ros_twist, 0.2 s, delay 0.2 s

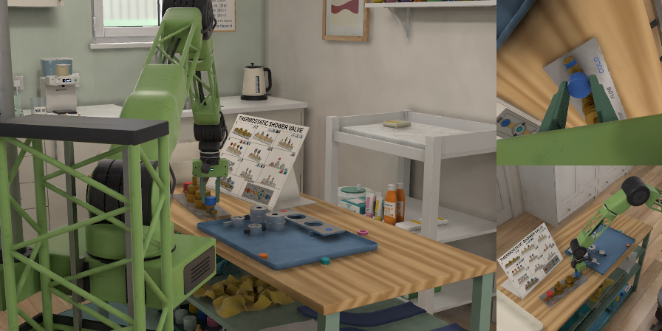R 945 217 40, 0 0 -100, -47 88 0, 34. Base. Camera -1147 -697 628, 92 34 -20, 35 -94 0

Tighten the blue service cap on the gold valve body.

twist: {linear: {x: 0.000, y: 0.000, z: 0.000}, angular: {x: 0.00, y: 0.00, z: 0.00}}
gripper: {position: 0.025}
cmd_vel: {linear: {x: 0.000, y: 0.000}, angular: {z: 0.00}}
